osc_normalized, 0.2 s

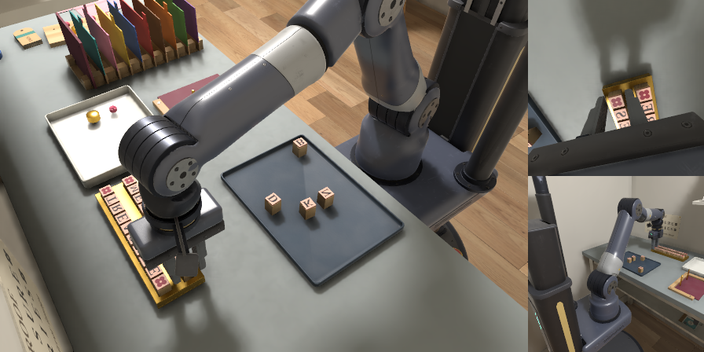R 602 89 835, 0 0 -100, 100 0 0, 30. Base. Camera 706 424 1390, -39 -55 -74, -82 58 0

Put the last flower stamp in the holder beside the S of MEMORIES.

[-0.009, -0.013, 0.086, 0.000, 0.000, 0.000, 0.45, 0.000, 0.000, 0.000]
